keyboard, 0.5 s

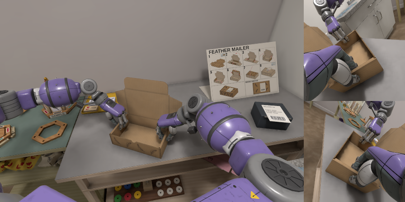R 21 506 451, -7 100 4, -91 -8 41, 4, tips 15 38 124, 24 57 125, 7 58 125, -10 42 56. L -188 507 537, 8 100 -3, -93 9 35, 4, tips 15 -37 124, 24 -56 125, 7 -56 125, -10 -43 56. Base. Camera 558, -4 57 82, 100 7 0

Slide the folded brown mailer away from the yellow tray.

R> x4 L> x4 B 90 -33 -3.0
